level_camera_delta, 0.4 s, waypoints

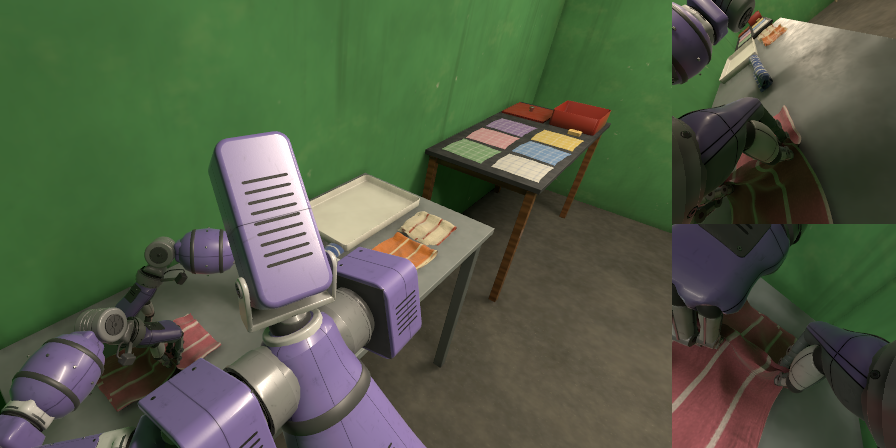R -460 820 689, 0 100 0, -65 0 -76, 0, tips 15 36 124, 21 50 125, 4 48 125, -13 47 122. L -355 819 608, 0 100 -1, -65 0 -76, 0, tips 15 -38 125, 22 -53 126, 3 -51 126, -12 -48 123. Base. Camera 1702, 3 56 83, 100 -5 0

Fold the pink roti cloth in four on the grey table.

R497466497t505534484i498480490m501491495r500500500 L498466497t505464482i498521490m502512494r500502499 B500500500
